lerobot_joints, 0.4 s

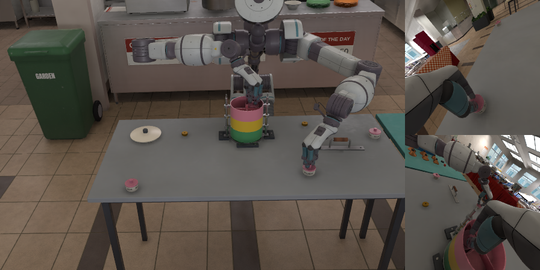R joints 140 53 -89 129 79 -63 41, 624 -52 174, 4 3 -100, 76 65 5, 1, tips 22 42 153, 24 71 155, 9 56 78. L joints 119 39 -79 76 90 -56 -12, 943 159 52, 4 -3 -100, -71 71 -5, 0, tips 21 -45 153, 24 -74 155, 8 -54 84. Torso joints 283. Camera 2251 -185 1001, -85 -6 -53, -4 100 -4
{"right_j1.pos": 140.4, "right_j2.pos": 52.6, "right_j3.pos": -89.0, "right_j4.pos": 128.8, "right_j5.pos": 79.3, "right_j6.pos": -62.6, "right_j7.pos": 41.3, "right_grip.pos": 1, "right_thumb_x.pos": 21.6, "right_thumb_y.pos": 42.1, "right_thumb_z.pos": 152.8, "right_index_x.pos": 24.2, "right_index_y.pos": 71.3, "right_index_z.pos": 154.8, "right_middle_x.pos": 9.1, "right_middle_y.pos": 56.2, "right_middle_z.pos": 78.3, "left_j1.pos": 119.2, "left_j2.pos": 39.4, "left_j3.pos": -78.6, "left_j4.pos": 75.6, "left_j5.pos": 90.4, "left_j6.pos": -56.3, "left_j7.pos": -11.7, "left_grip.pos": 0, "left_thumb_x.pos": 21.3, "left_thumb_y.pos": -44.7, "left_thumb_z.pos": 153.0, "left_index_x.pos": 23.9, "left_index_y.pos": -73.8, "left_index_z.pos": 154.7, "left_middle_x.pos": 8.4, "left_middle_y.pos": -54.4, "left_middle_z.pos": 84.1, "t1.pos": 282.8}

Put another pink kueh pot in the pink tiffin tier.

{"right_j1.pos": 140.6, "right_j2.pos": 52.7, "right_j3.pos": -88.9, "right_j4.pos": 128.8, "right_j5.pos": 79.6, "right_j6.pos": -62.8, "right_j7.pos": 41.3, "right_grip.pos": 2, "right_thumb_x.pos": 21.5, "right_thumb_y.pos": 41.0, "right_thumb_z.pos": 152.8, "right_index_x.pos": 24.2, "right_index_y.pos": 72.4, "right_index_z.pos": 154.8, "right_middle_x.pos": 9.1, "right_middle_y.pos": 56.2, "right_middle_z.pos": 78.3, "left_j1.pos": 120.8, "left_j2.pos": 39.9, "left_j3.pos": -77.9, "left_j4.pos": 77.9, "left_j5.pos": 89.9, "left_j6.pos": -58.2, "left_j7.pos": -9.2, "left_grip.pos": 0, "left_thumb_x.pos": 22.3, "left_thumb_y.pos": -54.4, "left_thumb_z.pos": 150.5, "left_index_x.pos": 24.8, "left_index_y.pos": -64.4, "left_index_z.pos": 151.9, "left_middle_x.pos": 8.5, "left_middle_y.pos": -54.4, "left_middle_z.pos": 79.2, "t1.pos": 282.8}
